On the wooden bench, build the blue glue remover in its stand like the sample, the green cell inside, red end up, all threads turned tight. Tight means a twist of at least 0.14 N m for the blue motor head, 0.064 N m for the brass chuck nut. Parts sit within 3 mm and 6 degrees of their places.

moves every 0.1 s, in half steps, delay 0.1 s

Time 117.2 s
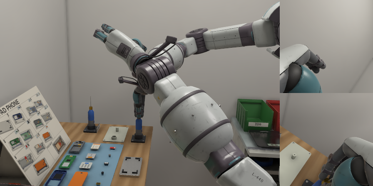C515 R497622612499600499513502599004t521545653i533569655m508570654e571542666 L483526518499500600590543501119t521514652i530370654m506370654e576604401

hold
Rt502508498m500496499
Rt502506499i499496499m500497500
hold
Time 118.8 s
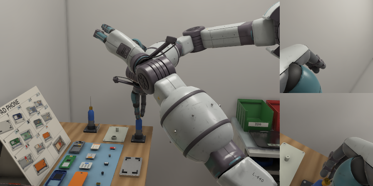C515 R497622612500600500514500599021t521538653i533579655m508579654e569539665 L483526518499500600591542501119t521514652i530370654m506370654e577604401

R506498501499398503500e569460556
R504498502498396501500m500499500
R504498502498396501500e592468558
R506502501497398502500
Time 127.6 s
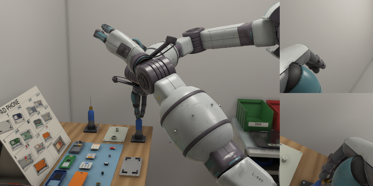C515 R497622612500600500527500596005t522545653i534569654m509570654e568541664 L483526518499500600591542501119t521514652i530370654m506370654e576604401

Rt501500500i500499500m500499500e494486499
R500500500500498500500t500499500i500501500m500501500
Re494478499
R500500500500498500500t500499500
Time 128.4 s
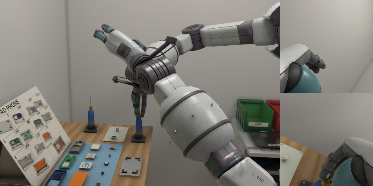C515 R497622612500600500525500597012t521541653i534573654m509575654e567537664 L483526518499500600591542501119t521514652i530370654m506370654e577604401

R502500499500438500500i499504500e524472527
R504498500500410500500t500499500
R506498501500398500500i500499501e564464552
R506498501498396501500m500499500
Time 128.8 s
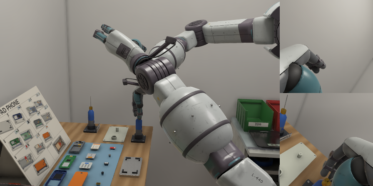C515 R498622612501600501476500597021t521538653i533579654m509579654e571533669 L483526518499500600591542501119t521514652i530370654m506370654e576604401

R504498502498398501500
R504502502498398501500
R501498502497396502500
R504498502497400502500e592476543
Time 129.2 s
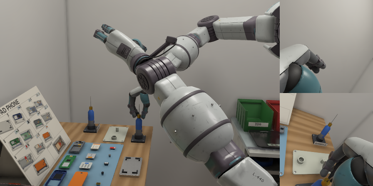C515 R498622612501600502415500553020t521538653i533579655m509578654e589528680 L483526518499500600591542501119t521514652i530370654m506370654e577604401

R504500502497408502500
R502498503496416500500
R500500504496430500500e532474513
R497498502496444500500
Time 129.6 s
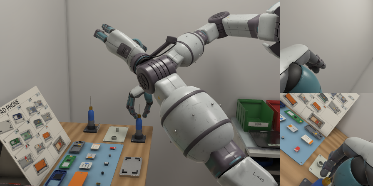C515 R499622613501600502401501489020t521538653i533578655m509578654e604523687 L483526518499500600591543501119t521514652i530370654m506370654e577604401

R498500501497450499500
R498500501497450499500
R498500501497452499500
R498498504497458499500
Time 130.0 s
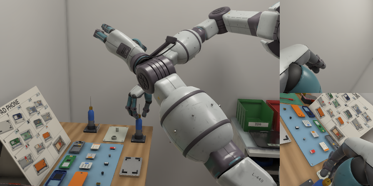C515 R499622613500600501412501452020t521538653i533578655m509578654e604517687 L483526518499500600591543501119t521514652i530370654m506370654e576604401

R498500504497460499500e491500496
R498500501499460498500e497526499
R498502501499458498500e500542500
R498500501500452500500e499554498
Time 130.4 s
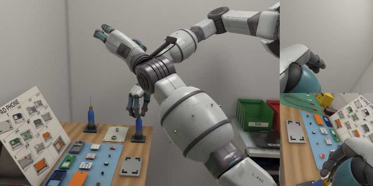C515 R498622613500600501431501428020t521538653i533578655m509578654e602517686 L483526518499500600591542501119t521514652i530370654m506370654e576604401

R499500503500442500500e488558493
R499502503499436498500
R496500500499428498500
R496500500499414498500
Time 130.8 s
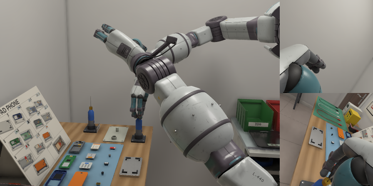C515 R498621614499600500469500405020t521538653i533578655m509578654e600528685 L483526518499500600591543501119t521514652i530370654m506370654e577604401

R496502498501404497500e415516457
R496502498502400499500
R494500499503398498500e404504443
R496500498503398498500
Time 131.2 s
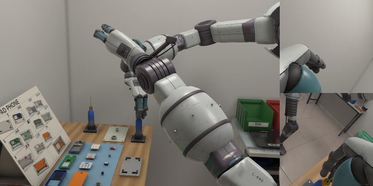C515 R498622613498600499539499408020t521538653i533578655m509578654e584533677 L483526518499500600591542501119t521514652i530370654m506370654e576604401

R496498498503398498500e412494437
R497500499505398497500e419478436
R497500499506396498500e429472441
R496500498504396500500
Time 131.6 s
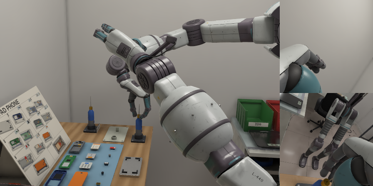C515 R497622613499600498592500461020t521538653i533578655m509578654e567531665 L483526518499500600590543501119t521514652i530370654m506370654e576604401

R497500499506420498500e461484465
R498498501507462500500
hold
hold
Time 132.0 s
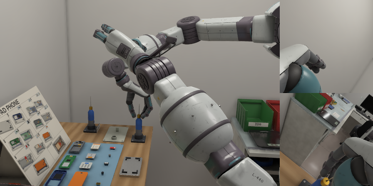C515 R497622612500600500600500506020t521538653i533578655m509578654e559528658 L483526518499500600591542501119t521514652i530370654m506370654e576604401

hold
R500500500500500500500
hold
hold
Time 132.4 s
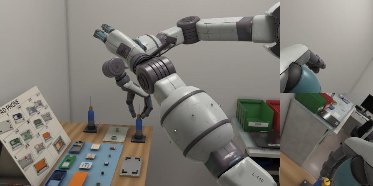C515 R497622613500600500600500506020t521538653i533578655m509578654e559528658 L483526518499500600591542501119t521514652i530370654m506370654e576604401

Rt500503500i500496500m500497500
Rt500505500i500494500m500496500
Rm500496500
R499502498500502500500t500505500i500494500m500496500
Rt500504500i500494500m500496500
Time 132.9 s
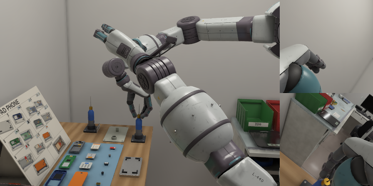C515 R497622613500600500600500506012t522542653i533573655m509574654e559528658 L483526518499500600591542501119t521514652i530370654m506370654e576604401

Rt500504500i500496500m500496500
Rt500499500i500500499m500496500
Rt500502499i500496499m500500499
R500500500500502500500t500506498i499494498m500499499
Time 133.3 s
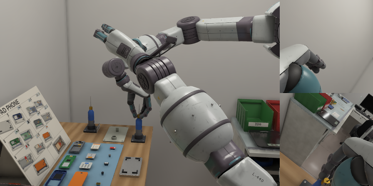C515 R497622613500600500600500505007t522543654i534571655m509571655e559528658 L483526518499500600591543501119t521514652i530370654m506370654e576604401

R498500501500508500500t501509498m500499499
R498500501500542500500m500498499
R501500502500578500500e530510528
R502500503500596500500i499494498m500497499
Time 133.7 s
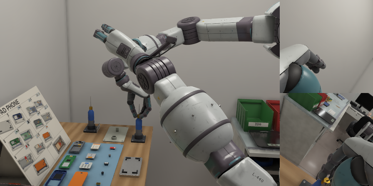C515 R497622613500600500600500491006t521545653i534570655m509571654e560529659 L483526518499500600591542501119t521514652i530370654m506370654e576604401

R502500503498602501500t501508497e558508550
R502500503498604501500t502509497i498494498m500496499
R504498502498604501500e582502561
R504500502497604502500
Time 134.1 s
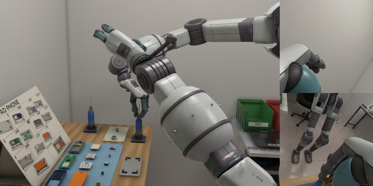C515 R497622613500600502567501426004t520545653i534569655m509571654e572531669 L483526518499500600590543501119t521514652i530370654m506370654e576604401

R504498502498602504500t503510497e595490560
R504498502498600504500
R503498501498598504500e587480544
R504498500497584502500
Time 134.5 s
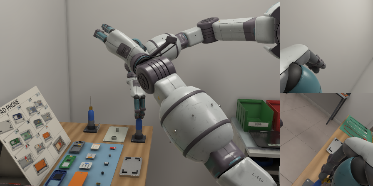C515 R497622613501600502497502400004t521545653i534569655m509571654e590529681 L483526518499500600590543501119t521514652i530370654m506370654e576604401

R504498500498568504500
R502502499499560503500t502509498i499494498m499495497e540476517
R502500499499556503500
R502498499499552503500
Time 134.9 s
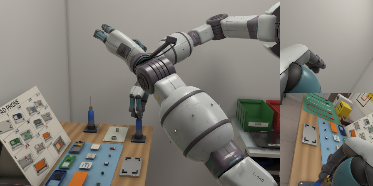C515 R498622613501600501444501417004t521546653i534569655m509571654e602525686 L483526518499500600591543501119t521514652i530370654m506370654e577603401

R503498498499548503500
R502500499501546502500
R501500497501546502500
R501498497501548502500
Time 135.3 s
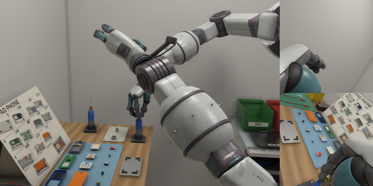C515 R498622613501600500418501443004t521546653i534569655m508570654e606521687 L483526518499500600591542501119t521514652i530370654m506370654e577603401

R502500499500550500500
R502500499501552502500
R501498497501556502500
R499498498501566502500
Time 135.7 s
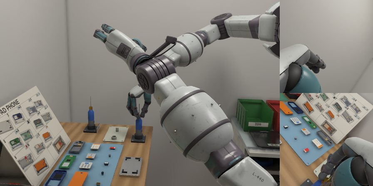C515 R498622613501600500403501477003t521546653i534569655m508570654e607525688 L483526518499500600591542501119t521514652i530370654m506370654e577603401

R499498498503578501500e460522485
R499498498503588501500
R498500497503596501500e421526465
R496500498503602498500
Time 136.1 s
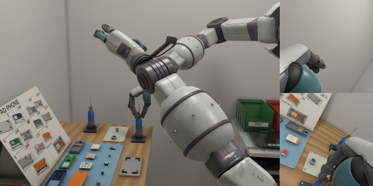C515 R498622613500600499406500533004t521546653i534569655m508570654e600531685 L483526518499500600591542501119t521514652i530370654m506370654e576604401

R496500498503604498500e401530445
R497500499503604498500
R497500499505602497500e412536437
R497500499504602495500
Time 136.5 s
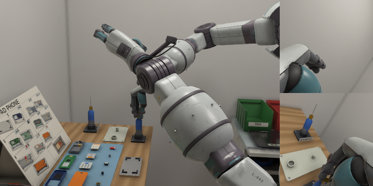C515 R498622612499600498456501590004t521545653i534568655m508570653e582538675 L483526518499500600591543501119t521514652i530370654m506370654e576604401

R497500499504602495500e426512440
R497500499502576496500e440484455
R499498498502536496500m500497499
hold
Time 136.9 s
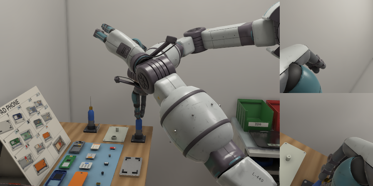C515 R497622612498600499523501597003t521545653i534568655m508570653e569540665 L483526518499500600590543501119t521514652i530370654m506370654e576603401

hold
Rt502506498i499496499m501498499
hold
hold
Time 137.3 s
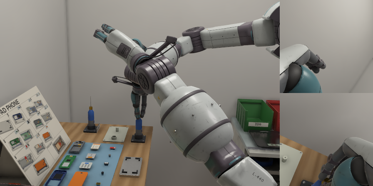C515 R497622612500600500527500596004t521545653i534569655m509571654e567540664 L483526518499500600591542501119t521514652i530370654m506370654e577604401

Rt501503499i499498499m500498499
R500500500500498500500t499500500i500500499m499499500
Rm499500500
R500498500500498500500t500499500i500501500m500501500
R500498500500498500500
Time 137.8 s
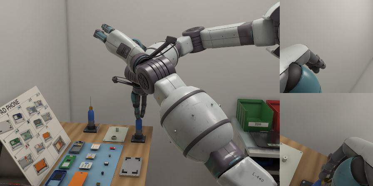C515 R497622612500600500526500597006t521544653i535570655m508571654e567540664 L483526518499500600591543501119t521514652i530370654m506370654e577604401

R500500500500498500500t500498500i499502500m500502500
R500500500500498500500t500495500i500506500m500506500
R500500500500496500500t500494500i500510499m500509500
R500500500500470500500i499509499m500509500
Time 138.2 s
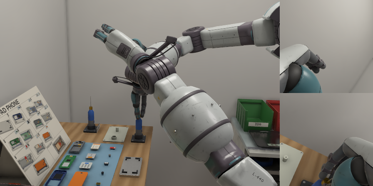C515 R497622612500600500525500597011t521542653i534572655m508574654e567540664 L483526518499500600591543501119t521514652i530370654m506370654e577604401

R501500502500432500500i499504500m500503500e529470531
R503498501500406500500i499500501m500498501
R506498501500398500500i500498501e566462555
R506500501498396501500i500498500
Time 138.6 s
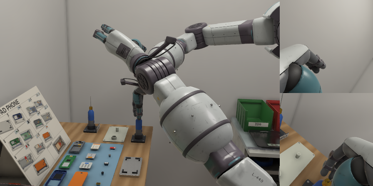C515 R497622612501600500482500598022t521538653i533580655m509580654e573535669 L483526518499500600591542501119t521514652i530370654m506370654e576604401

R504498500497396502500e590468559
R506500501497398502500
R502498503497398502500e596472550
R502498503497402502500
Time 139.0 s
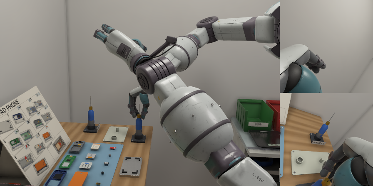C515 R498622612501600501418500558021t521537653i533578655m509578655e590529681 L483526518499500600591542501119t521514652i530370654m506370654e576604401

R501498502497410502500
R502500503496418500500e548472519
R499500503496430500500
R498498501496440500500
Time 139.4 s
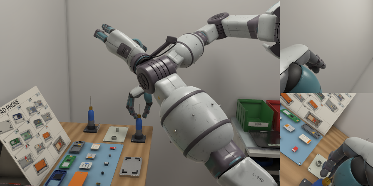C515 R499622613501600502400501493021t521537653i533578655m509578655e604523687 L483526518499500600591542501119t521514652i530370654m506370654e576604401

R500502500496446500500e500470500
R498498501496448500500e484456494
R498498501497454499500
R497500502500460500500
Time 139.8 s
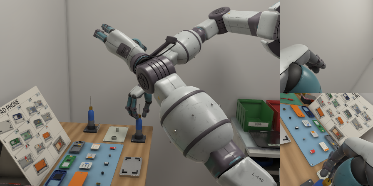C515 R499622613500600501412500453021t521537653i533578655m509578655e603516687 L483526518499500600590543501119t521514652i530370654m506370654e576604401

R497500502500460500500e494514499
R498500504499460498500e504538502
R499500503499458498500e504550502
R499498503500448500500
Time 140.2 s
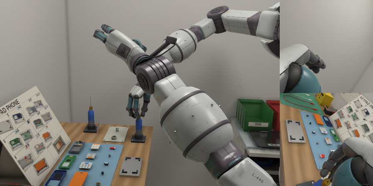C515 R498622613500600501430501428021t521537653i533578655m509578655e602518686 L483526518499500600591542501119t521514652i530370654m506370654e576604401

R500502500499440498500
R494498499497434499500
R496502500499422498500
R498504501502410499500e424522463
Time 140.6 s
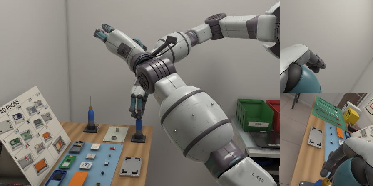C515 R498621613499600500467500406021t521537653i533578655m509578655e598526684 L483526518499500600590543501119t521514652i530370654m506370654e576604401

R497502499502402499500
R494500499501398497500e404508443
R496502498502396496500
R494498499503396498500e409498435
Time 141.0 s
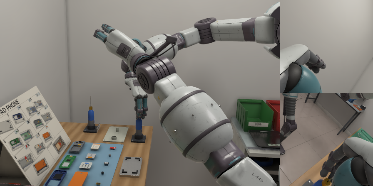C515 R498622613499600499537499407021t521537653i533578655m509578655e581530676 L483526518499500600591542501119t521514652i530370654m506370654e576604401

R498502497505398497500
R496500498506398498500e425478439
R499502498504398500500e434470445
R497498499504402500500
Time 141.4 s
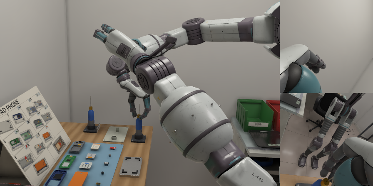C515 R497622613500600498591500459021t521537653i533578655m509578655e565529663 L483526518499500600591542501119t521514652i530370654m506370654e577604401

R499500498506436498500
R498498501506474501500
hold
hold
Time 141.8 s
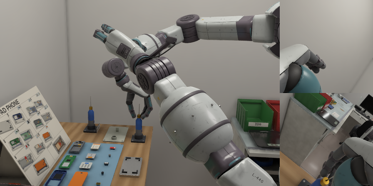C515 R497622612500600499600500506021t521537653i533578655m509578655e558526658 L483526518499500600591542501119t521514652i530370654m506370654e576604401

hold
hold
R499500498t500501500i500499500m500498500
Rt500505500i500495500m500494500
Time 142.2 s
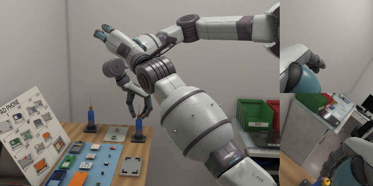C515 R497622613500600500600500506021t521537653i533578655m509578655e558526658 L483526518499500600591542501119t521514652i530370654m506370654e576604401

R500500500500502500500
Rt500505500i500495500m500494500
Rt500505500i500495500m500494500
Rt500505500i500494500m500494500
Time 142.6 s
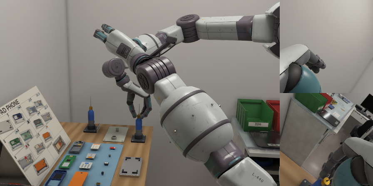C515 R497622613500600500600500506011t521542653i534574655m509572655e558526658 L483526518499500600591542501119t521514652i530370654m506370654e576604401

R500500500500502500500t500502500i500500499m500499499
Rt500503499i499498499m500498498
R500502500t501507497i499497498m500497497
R500500500500508500500t501509497i499494499m500495498e499496498
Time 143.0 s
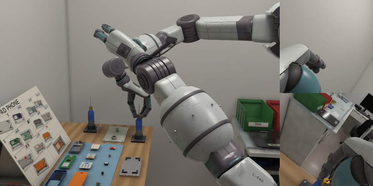C515 R497622613500600500600500505007t521544654i534572655m509570655e558526658 L483526518499500600591543501119t521514652i530370654m506370654e576604401

R500500500502542499500e511502510
R501500502502578499500i499495498
R502502503500596500500t501509498i499493498e546514542
R502498503498602501500
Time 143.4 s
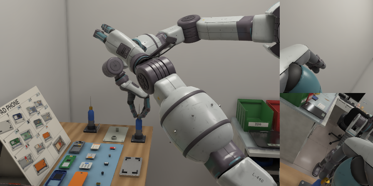C515 R497622612500600501597500474004t521545653i534571655m509567654e561528660 L483526518499500600591542501119t521514652i530370654m506370654e577604401

R502500503498604501500e571504559
R505500504498604501500
R504498502498604504500e590496563
R504500502498604504500
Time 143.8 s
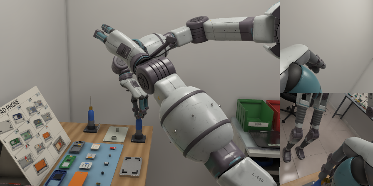C515 R497622613501600502552501414004t520544653i534569655m509568654e575528672 L483526518499500600591542501119t521514652i530370654m506370654e576604401

R506500501498602504500e594484554
R506500501498598504500
R504498500498582504500i499496498m500495498
R505500497498566504500e550476523
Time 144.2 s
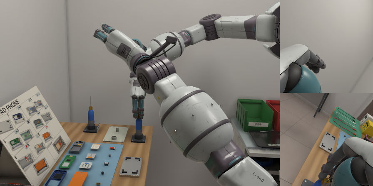C515 R497622613501600502478502402004t520545653i534569655m509568654e593525682 L483526518499500600591542501119t521514652i530370654m506370654e577604401

R503500498499558503500
R503500498499554503500
R505500497498550501500
R505498497498546501500
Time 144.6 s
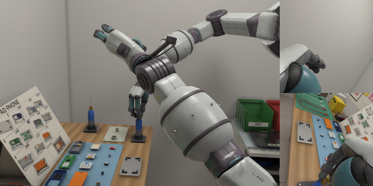C515 R498622613501600501437501423004t520545653i534569654m509568654e601520686 L483526518499500600591542501119t521514652i530370654m506370654e577603401

R504500495501542502500e519504507
R504500495501542502500
R505498497501546502500
R504498495501550502500
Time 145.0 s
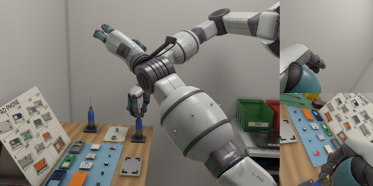C515 R498622613501600500415501448004t520545653i534569654m509568654e605519687 L483526518499500600591542501119t521514652i530370654m506370654e577603401

R504500495501552502500
R504498495501552502500
R501498494501562502500
R501498494501574502500
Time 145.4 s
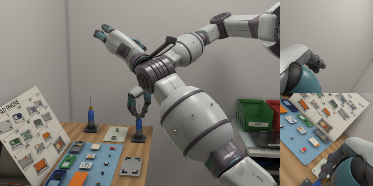C515 R498622613501600500401501484004t520545653i535570654m509569655e606525688 L483526518499500600591542501119t521514652i530370654m506370654e577603401

R501498494503582501500e448522479
R498498494503592501500
R496498493503600501500e408526457
R497500495503602501500e402528447
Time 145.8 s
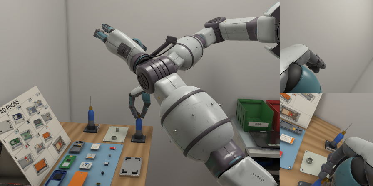C515 R498622613500600499410501544004t521545653i535570655m509569655e597530684 L483526518499500600590543501119t521514652i530370654m506370654e577603401

R497498495504604500500
R495498496503604498500e408534438
R495500496503602498500
R495498496503602498500e428536439
